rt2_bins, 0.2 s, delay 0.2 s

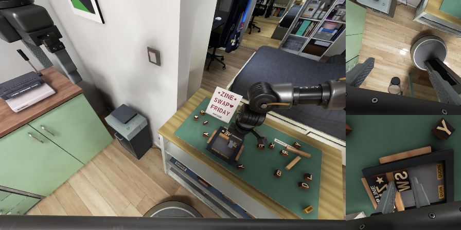R 447 -281 37, 0 0 -100, -80 60 0, 31. L 410 270 449, 0 0 -100, -52 -86 0, 110. Camera 127 1 626, 64 1 -77, 1 -100 0

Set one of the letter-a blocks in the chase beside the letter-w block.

0 128 120 139 128 128 138 184 128 128 128 128 128 128 0
